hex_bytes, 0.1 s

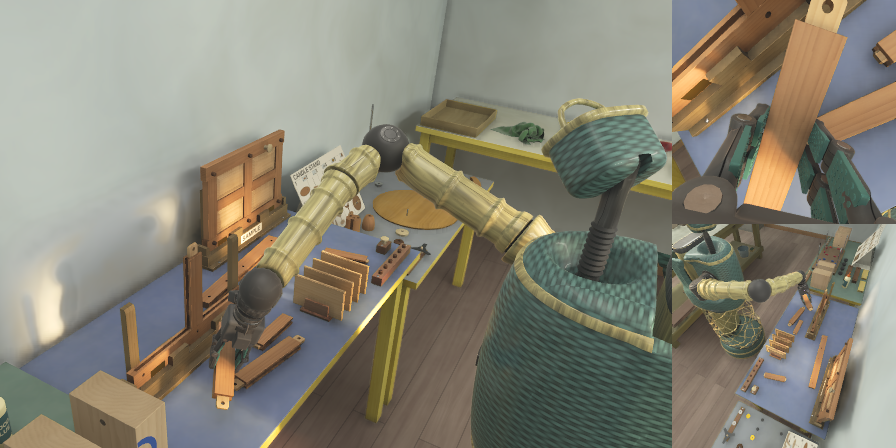R -171 900 1048, -33 93 17, 94 30 18, 41. Base. Camera 995, 4 46 89, 100 -8 0

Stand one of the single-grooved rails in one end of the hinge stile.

7E27AE79787C88B779C05800800800
